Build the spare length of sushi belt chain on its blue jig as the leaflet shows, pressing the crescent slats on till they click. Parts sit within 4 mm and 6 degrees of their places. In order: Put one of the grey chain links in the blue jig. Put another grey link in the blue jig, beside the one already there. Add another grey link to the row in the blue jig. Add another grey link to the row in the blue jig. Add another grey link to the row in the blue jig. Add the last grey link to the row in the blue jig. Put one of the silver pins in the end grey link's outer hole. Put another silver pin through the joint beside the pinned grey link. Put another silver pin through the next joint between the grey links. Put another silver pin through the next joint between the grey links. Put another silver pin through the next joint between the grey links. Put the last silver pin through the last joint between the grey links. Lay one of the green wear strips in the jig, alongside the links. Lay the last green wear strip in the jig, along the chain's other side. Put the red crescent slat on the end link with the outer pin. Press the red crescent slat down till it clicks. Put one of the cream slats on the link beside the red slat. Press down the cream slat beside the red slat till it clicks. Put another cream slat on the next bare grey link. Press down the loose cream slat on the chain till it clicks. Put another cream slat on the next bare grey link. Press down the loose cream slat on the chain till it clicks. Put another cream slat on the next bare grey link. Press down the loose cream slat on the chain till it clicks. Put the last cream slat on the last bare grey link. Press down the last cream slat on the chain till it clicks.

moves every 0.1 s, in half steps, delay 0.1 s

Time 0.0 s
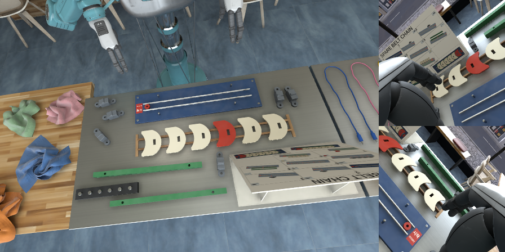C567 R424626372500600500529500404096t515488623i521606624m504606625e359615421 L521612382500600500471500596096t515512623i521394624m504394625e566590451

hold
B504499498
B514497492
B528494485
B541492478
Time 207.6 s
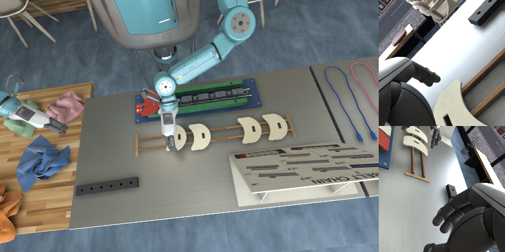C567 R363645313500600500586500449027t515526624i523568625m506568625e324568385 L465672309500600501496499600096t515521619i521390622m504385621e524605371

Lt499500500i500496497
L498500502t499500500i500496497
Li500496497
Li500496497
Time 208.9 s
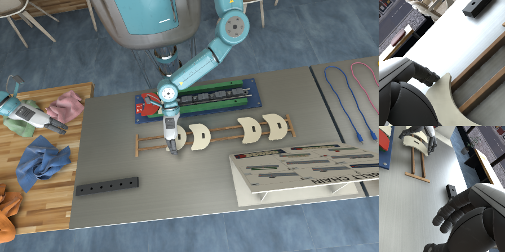C567 R363645313500600500586500449027t515526624i523568625m506568625e324568385 L465679309499600499496501600096t515520618i521389622m504385621e522608373

Li501495495
hold
Li500499500
Lt500496503i500501502m500505503
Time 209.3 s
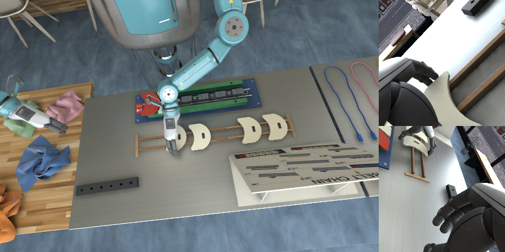C567 R363645313500600500586500449027t515526624i523568625m506568625e324568385 L465680309499600499496501600096t516520618i521384617m504385621e522608373

Lt500495503i500503503m500506503
Lt500494503i500507504m500506503
Lt500493503i500507504m500506502
Lt500499500i500508504m500505502
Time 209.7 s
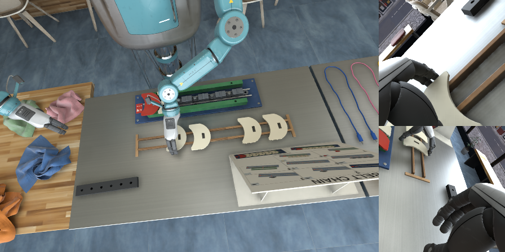C567 R363645313500600500586500449027t515526624i523568625m506568625e324568385 L465680309499600499496501600096t515516621i521388621m504391624e522608373

Lt500497501i500504501m500501500
Lt500492502i500506502
Lt500487504i500506502m500501500
Lt500487503m500502500
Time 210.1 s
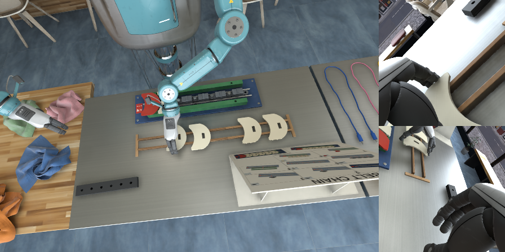C567 R363645313500600500586500449027t515526624i523568625m506568625e324568385 L465679309499600499496501600096t515517621i521390622m504392624e522608373

hold
L500502502
L502496500
L502486500
L502466502m500504501
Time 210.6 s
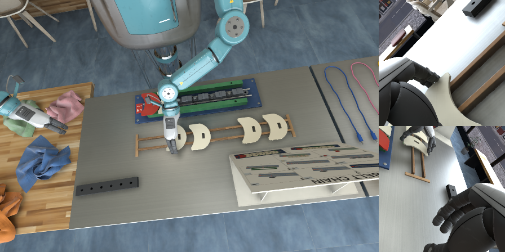C567 R363645313500600500586500449027t515526624i523568625m506568625e324568385 L465678309499600499496501600096t515515622i522390622m504391624e523608373

L501448510e525480488
L505436531
L511440555502498498500
L517462580502496498500
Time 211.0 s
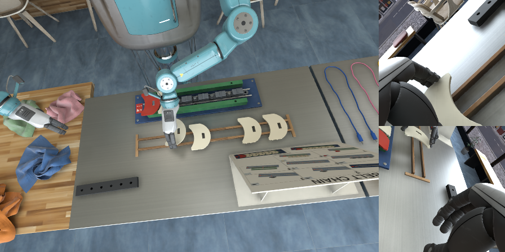C567 R363645313500600500586500449027t515526624i523568625m506568625e324568385 L466666315500600499496501600096t515514622i522390622m504391624e531605372

L519484596502496500500
L520496602500496500500e543516534
L520502602500496500500e537514534
L520508602502496498500e531518535
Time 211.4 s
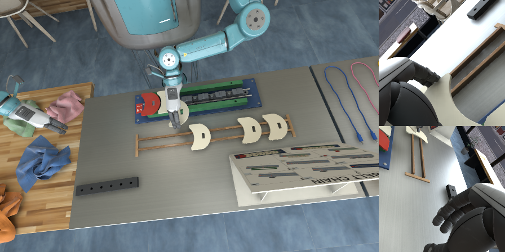C567 R363645313500600500586500449027t515526624i523568625m506568625e324568385 L470664336499600499493501600096t515514622i522390622m504391624e540608379

L517514594502496498500e525522536
L513528570e515522534
L508536545502498500500e508518525
L504526520
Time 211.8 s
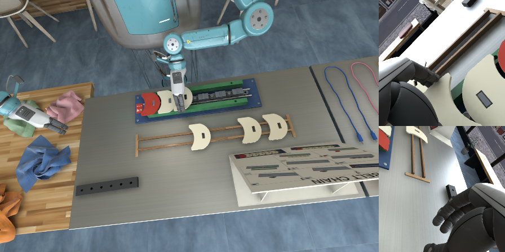C567 R363645313500600500586500449027t515526624i523568625m506568625e324568385 L473668350500600500491500600096t515514622i522390622m504391624e543611385

hold
L500500500
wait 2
L500500502495500506500
L500504502491500515500t501490502i499506501
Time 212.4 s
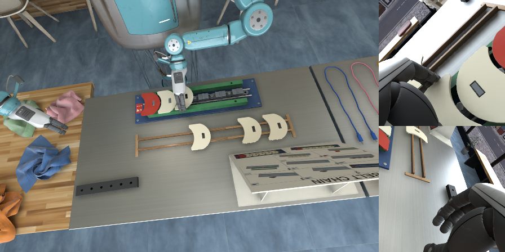C567 R363645313500600500586500449027t515526624i523568625m506568625e324568385 L473670352499600500490500600096t515514622i522390622m504391624e544613387

L502506502491502515500
L502504502
L500506500
L498510500
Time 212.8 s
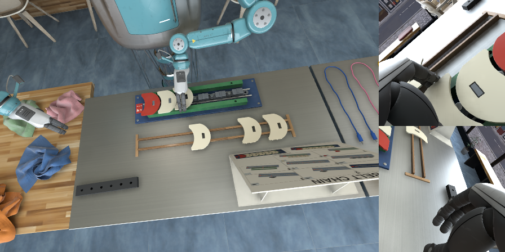C567 R363645313500600500586500449027t515526624i523568625m506568625e324568385 L474671352492600495491504600096t517514622i521390622m504391624e547613390

L500512500t498491502
L500510500
L502508500
hold
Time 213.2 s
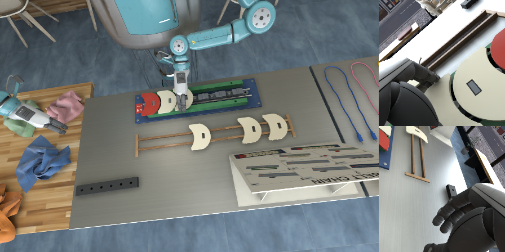C567 R363645313500600500586500449027t515526624i523568625m506568625e324568385 L473673352492600495491504600096t516514622i521390622m504391624e547613390

hold
Lt499491502i500504501
L500502500t500496501i500501501m500502500
Lt500501500i500499500m500499500
Lt500501499i500499499m500499499
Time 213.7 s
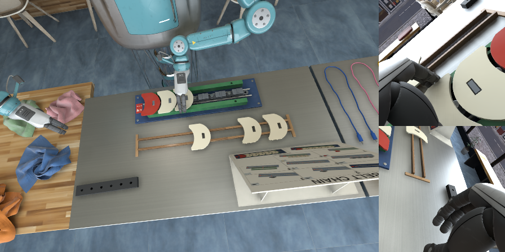C567 R363645313500600500586500449027t515526624i523568625m506568625e324568385 L473673352492600495491504600096t516515622i521389622m504391624e547614390

Lt500502499i500498499m500498499
Lt500502499i500498499m500498499
Lt500504498i500496498m500496498
Li500496497m500496497
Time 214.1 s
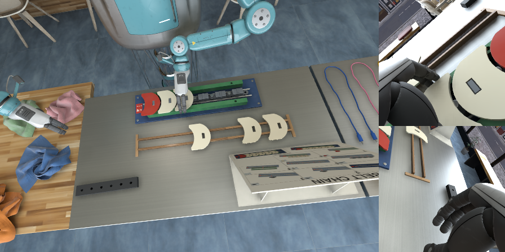C567 R363645313500600500586500449027t515526624i523568625m506568625e324568385 L473674352492600495491504600096t516518620i521387621m504388623e547614390

Lt500502498i500498498
Lt499501499i500500499
hold
L503488494
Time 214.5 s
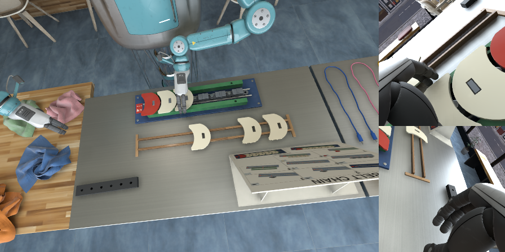C567 R363645313500600500586500449027t515526624i523568625m506568625e324568385 L473674352492600495491504600096t515521618i521385619m504385620e547614390

L505470484502500498500
L512470459505498494500e501476472
L519486429507498491500e494472461
L521506424507498489500e489478467
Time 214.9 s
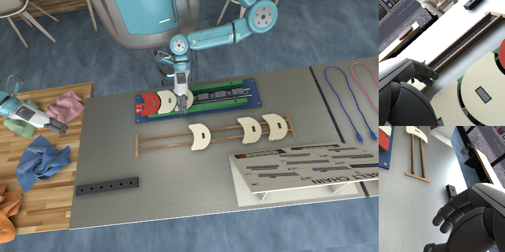C567 R363645313500600500586500449027t515526624i523568625m506568625e324568385 L475669346494600497490502600096t515521618i521385619m504385620e547609385

L518520439505500490500e486488477
L509526465i500501500
L503526486
L504530498
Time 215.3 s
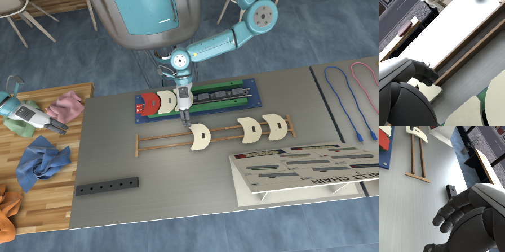C567 R363645313500600500586500449027t515526624i523568625m506568625e324568385 L478672335499600501491499600096t514523617i521386619m504385620e545608382

L504538500t501497501
L506538503
Lt503495502
L508532503490498497500t504494502
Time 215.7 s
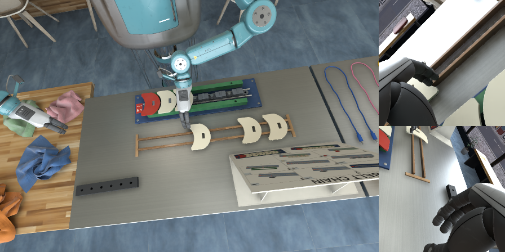C567 R363645313500600500586500449027t515526624i523568625m506568625e324568385 L478674335499600505491495599096t513524617i521386619m504385620e544608382

Lt505493502
Lt506493502
L506526503t507493502
L506510503t507492502
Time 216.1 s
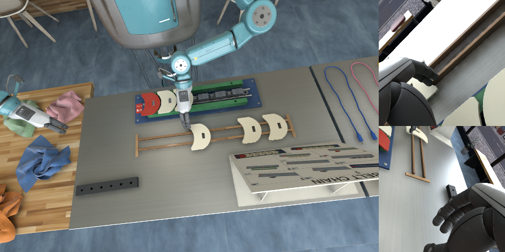C567 R363645313500600500586500449027t515526624i523568625m506568625e324568385 L478674335499600507491493599096t514523617i521386619m504385620e544608381

L506492501
L507472493t506493502
L510456477e513480491
L526456442t498502500e514466481
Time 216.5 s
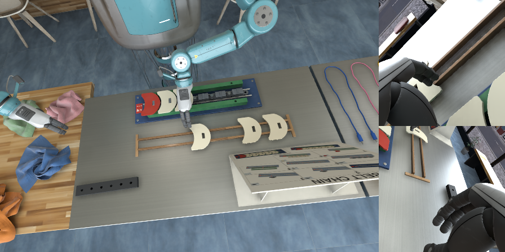C567 R363645313500600500586500449027t515526624i523568625m506568625e324568385 L479671335500600503490497599096t520516619i521386619m504385620e545608382

L539472411496500500500t495505499e510464477
L546496396t495505499e502472478
L543518402
L529538432
